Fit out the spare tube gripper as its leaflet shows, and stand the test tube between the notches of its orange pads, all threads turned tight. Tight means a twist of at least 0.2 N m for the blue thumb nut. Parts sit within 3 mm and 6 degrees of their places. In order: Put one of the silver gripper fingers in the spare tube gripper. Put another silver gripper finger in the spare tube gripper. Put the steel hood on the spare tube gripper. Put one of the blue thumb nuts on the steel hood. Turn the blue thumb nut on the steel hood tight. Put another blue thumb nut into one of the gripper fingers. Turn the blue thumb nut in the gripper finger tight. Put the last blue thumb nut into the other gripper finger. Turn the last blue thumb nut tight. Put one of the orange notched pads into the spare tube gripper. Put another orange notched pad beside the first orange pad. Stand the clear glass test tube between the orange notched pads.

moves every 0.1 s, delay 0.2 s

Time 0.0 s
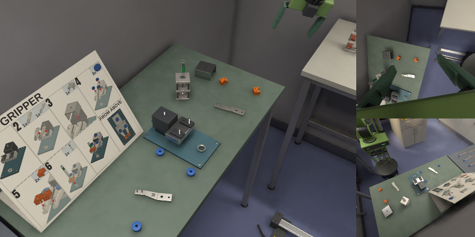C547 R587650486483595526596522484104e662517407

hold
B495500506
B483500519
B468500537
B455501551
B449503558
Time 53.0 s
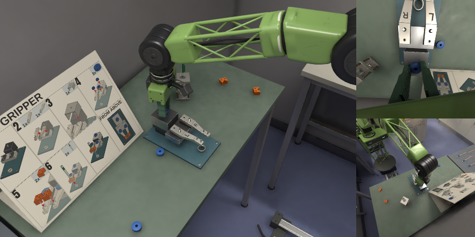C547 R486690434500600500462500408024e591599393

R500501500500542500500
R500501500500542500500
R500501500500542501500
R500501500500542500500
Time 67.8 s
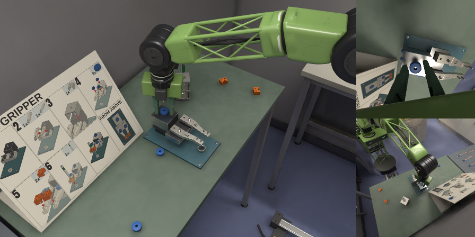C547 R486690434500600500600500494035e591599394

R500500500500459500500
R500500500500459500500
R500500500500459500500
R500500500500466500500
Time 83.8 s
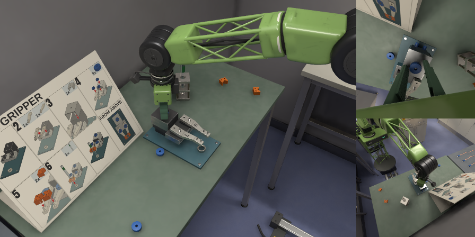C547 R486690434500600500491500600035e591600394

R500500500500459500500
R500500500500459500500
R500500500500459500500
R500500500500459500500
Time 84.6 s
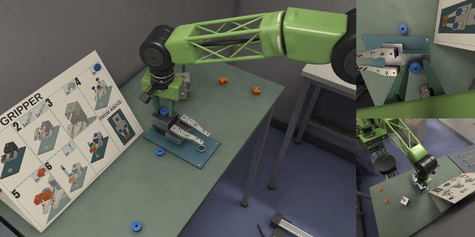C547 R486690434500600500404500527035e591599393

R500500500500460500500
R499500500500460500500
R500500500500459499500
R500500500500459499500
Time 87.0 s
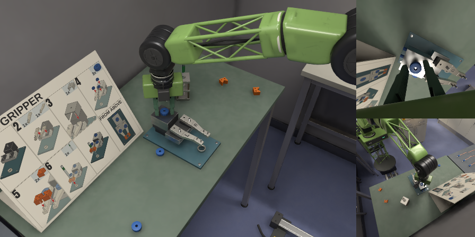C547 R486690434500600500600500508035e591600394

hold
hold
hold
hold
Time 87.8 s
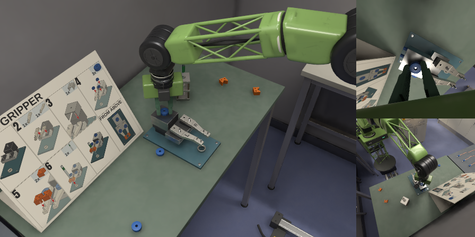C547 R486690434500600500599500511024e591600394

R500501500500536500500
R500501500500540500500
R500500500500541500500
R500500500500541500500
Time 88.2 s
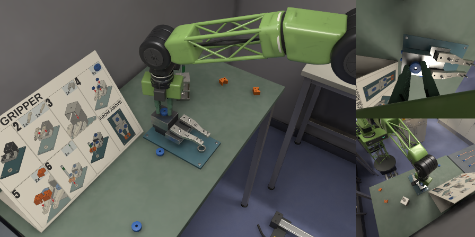C547 R486690434500600500596500472024e591600394

R500500500500541500500
R500500500500541500500
R500500500500541500500
R500500500500541500500
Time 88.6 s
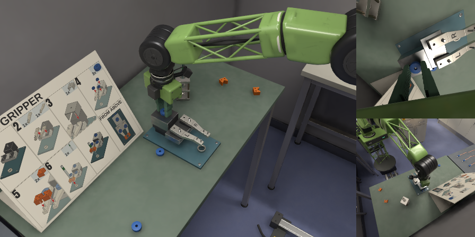C547 R486690434500600500563500423024e591600394

R500500500500541500500
R500500500500540500500
R500500500500540500500
R500500500500541500500
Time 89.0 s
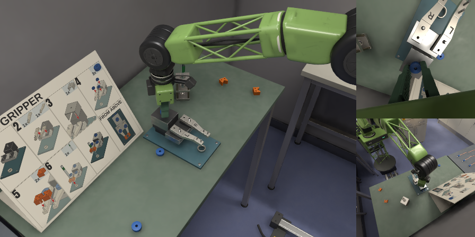C547 R486690434500600500515500401024e591600394

R500500500500541500500
R500500500500541500500
R500500500500541500500
R500500500500541500500
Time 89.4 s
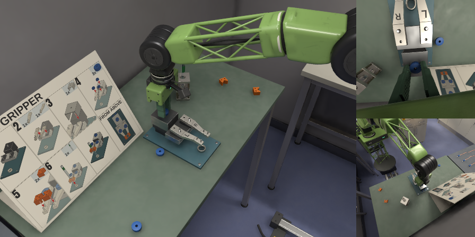C547 R486690434500600500450500413024e591600394

R500500500500540500500
R500500500500540500500
R500500500500541500500
R500500500500542500500
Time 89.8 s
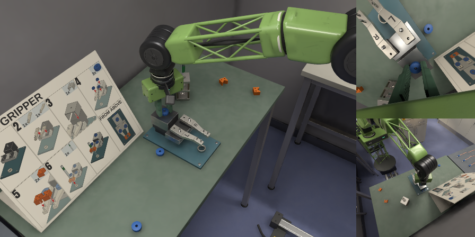C547 R486690434500600500410500457024e591599394

R500500500500542500500
R500500500500541500500
R500500500500541500500
R500500500500542500500
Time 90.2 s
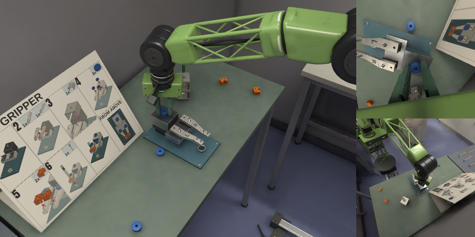C547 R486690434500600500400500508024e591599394

R500500500500542500500
R500500500500542500500
R500500500500539500500
R500500500500525500500
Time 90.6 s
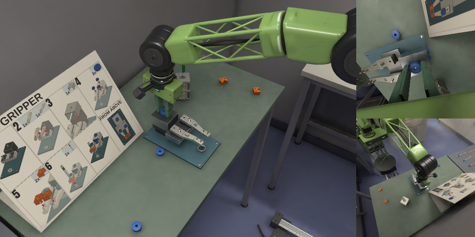C547 R486690434500600500427500568025e591599393

R500500500500510500500
hold
hold
R500500500500500500512
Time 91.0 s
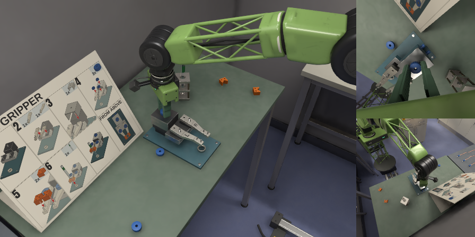C547 R486691434500600500457500590025e591600394

hold
hold
hold
hold
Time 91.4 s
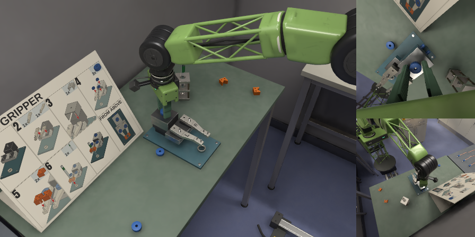C547 R486690434500600500457500590035e591600394

hold
R500490498500496500500
R499480494500490500500
R496478479500478500500
R492485463500467500500
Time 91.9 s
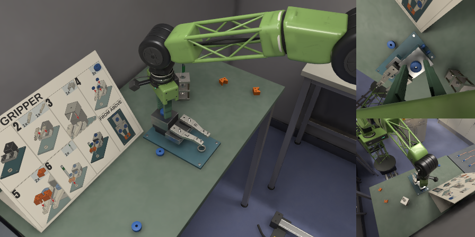C547 R486688434500600500453500588037e591599393

R490494452500460500500
R490500449500458500500
R489506449500458500500
R489507449500458500500
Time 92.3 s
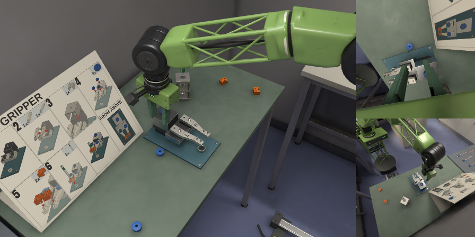C547 R483683418500600500417500556037e591594385

R490507449500457500500
R490508448499457500500
R490508449499458500500
R489508449500458500500
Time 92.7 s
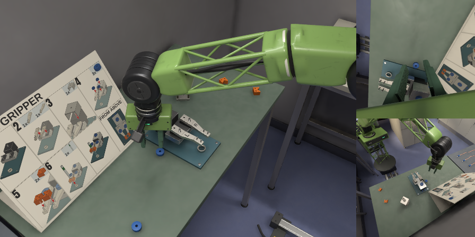C547 R478686396500600500400500496037e588593373

R489508449500457500500
R490509449500457500500
R490512450500458500500
R490516452500458500500
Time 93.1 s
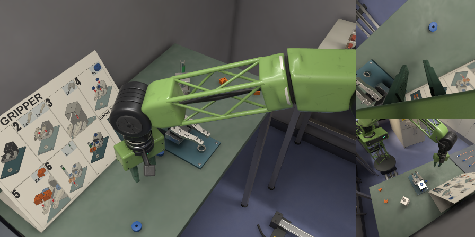C547 R473689374500600500422500437037e584595360

R491524460500460500500
R493529469500464500500
R496528481500472500500
R498522491500481500500
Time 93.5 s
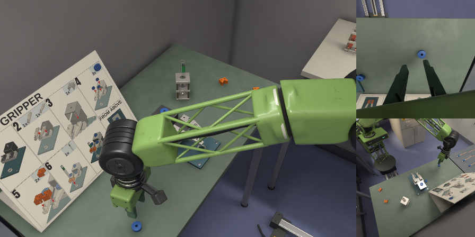C547 R469697356500600500471500404037e580600349

R500512499500491500500
hold
hold
hold
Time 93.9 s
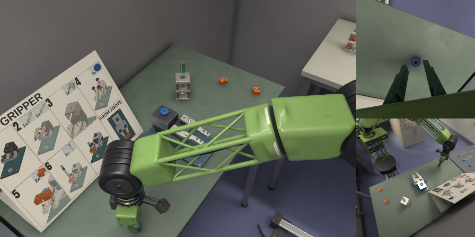C547 R469705352500600500494500400037e578605346

R500506500
R500512500
R500516500
R500514500
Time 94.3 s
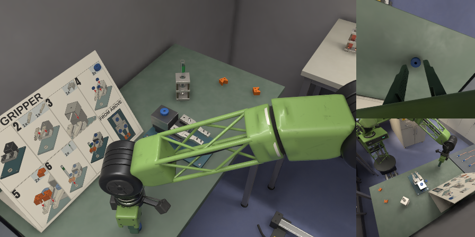C547 R469707352500600500494500400037e578605346

R500510500
R500506500
R500503500
hold
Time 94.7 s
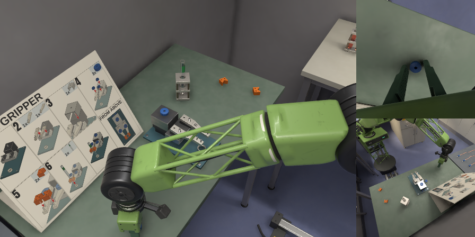C547 R469712352500600500494500400037e577608346

R500500500500500500464
R500500500
hold
hold
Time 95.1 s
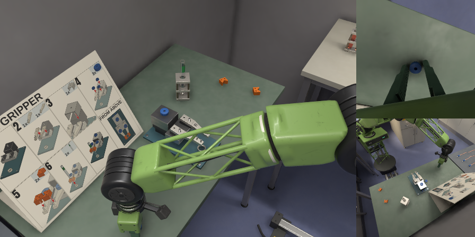C547 R469712352500600500494500400030e577608346

hold
hold
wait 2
R500488501500495500500
R501476503500489500500
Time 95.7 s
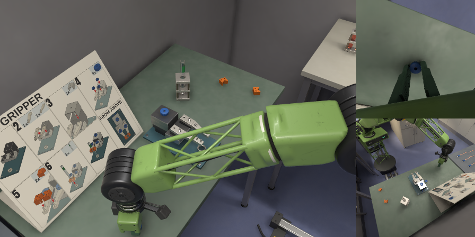C547 R469712352500600500494500400025e577608346

R506464512500480500500
R511461522500472500500
R516465533499468500500
R519473540500466500500
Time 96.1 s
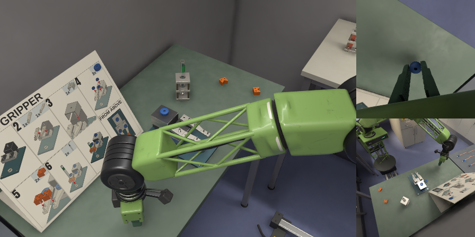C547 R470702356500600500516500401025e579603347

R521483546500466499500
R522487547500467499500
R522490548500467500500
R522491547500467500500
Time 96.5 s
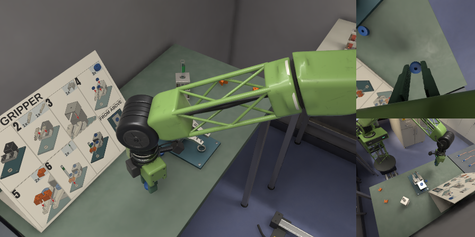C547 R478691373500600500561500421025e586591356

R522490547500467500500
R522491548501467500500
R522490548501467500500
R522490546500467500500
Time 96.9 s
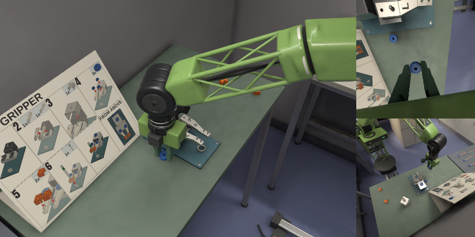C547 R487688391500600499588500453025e593583368

R522492547500467499500
R522493547500467499500
R521498545500468500500
R520504542500471500500
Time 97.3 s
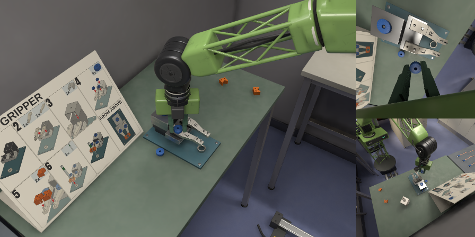C547 R498683413500600500600500506025e599578379

R514512530501477500500
R507516515501484500500
R502512505
R501504502500498500500
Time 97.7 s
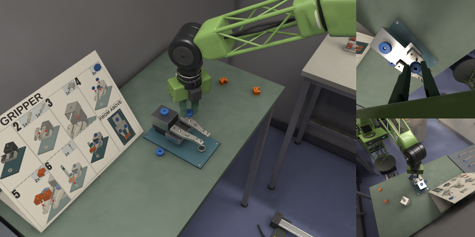C547 R505686428500600500590500544025e603576389

hold
hold
R499502499
R499504499
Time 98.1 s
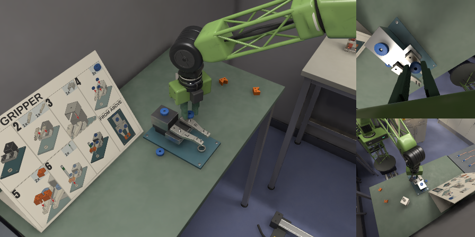C547 R505688429500600500588500547025e603577390

R499506500
R500506500
R500506500
R500506500
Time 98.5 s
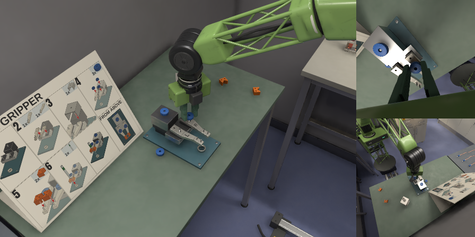C547 R505690429500600500588500547025e603578390

R500505500
hold
hold
R500501500500500500510
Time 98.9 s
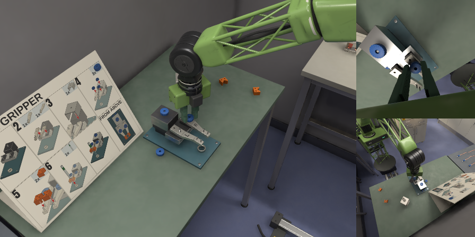C547 R505692429500600500588500547025e602579390

hold
hold
hold
hold
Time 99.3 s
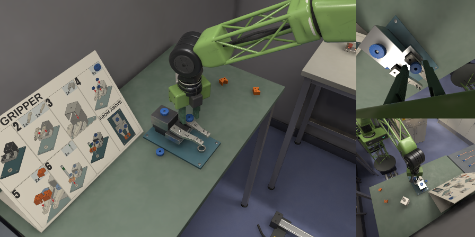C547 R505692429500600500588500547035e602579390

hold
R500499500500500500465
hold
hold
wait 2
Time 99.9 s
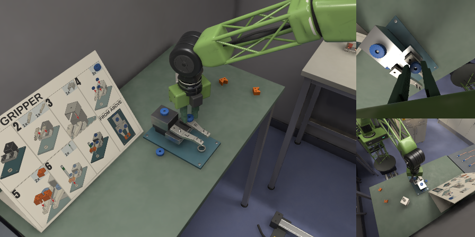C547 R505692429500600500588500547026e602579390

hold
hold
R500501500
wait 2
R500501500500508500500
R500501500500517500500
R500501500500528500500
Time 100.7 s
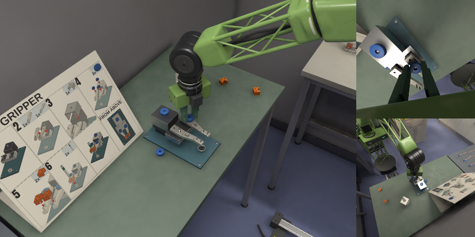C547 R505692429500600500589500546025e602579390

R500501500500537500500
R500501500500541500500
R500501500500542500500
R500501500500542500500
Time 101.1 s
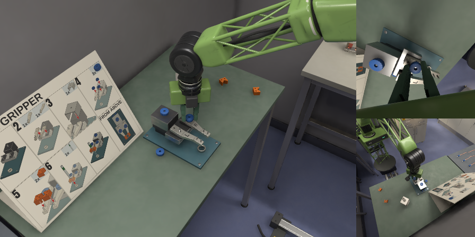C547 R505692429500600500600500503025e602579390

R500501500500542500500
R500501500500542500500
R500501500500542500500
R500501500500541500500
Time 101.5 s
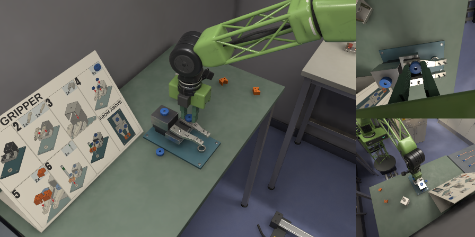C547 R505692429500600500583500444025e602579390

R500501500500541500500
R500501500500542500500
R500501500500542500500
R500501500500542500500
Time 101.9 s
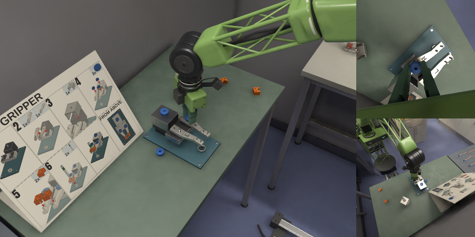C547 R505692429500600500543500410025e602579390

R500501500500542500500
R500501500500542500500
R500501500500541500500
R500501500500541500500
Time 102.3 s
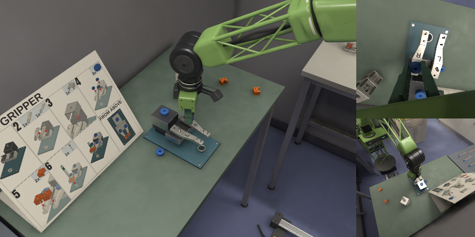C547 R505692429500600500475500403025e602579390

R500501500500542500500
R500501500500542500500
R500501500500542500500
R500501500500542500500
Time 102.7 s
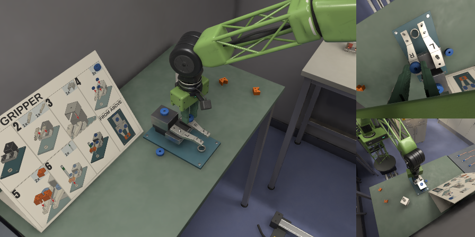C547 R505692429500600500423500436025e602579390

R500501500500542500500
R500501500500542500500
R500501500500541500500
R500501500500541500500
